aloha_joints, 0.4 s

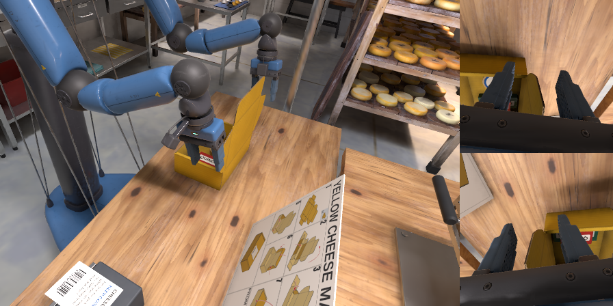R joints 2 22 97 9 -108 -85, 585 -199 179, 18 14 -97, -98 7 -17, 56. L joints 3 27 89 10 -107 -94, 615 207 181, 16 -16 -97, 98 -7 17, 56. Torso joints 736. Base. Camera 770 -690 643, -20 75 -63, 93 36 13
[0.055, 0.470, 1.551, 0.179, -1.862, -1.646, 0.59, 0.030, 0.381, 1.691, 0.152, -1.892, -1.480, 0.59, 0.736, 0.000, 0.000, 0.000]

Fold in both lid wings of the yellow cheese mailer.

[0.042, 0.468, 1.554, 0.178, -1.859, -1.632, 0.59, 0.018, 0.383, 1.691, 0.154, -1.891, -1.466, 0.59, 0.736, 0.000, 0.000, 0.000]
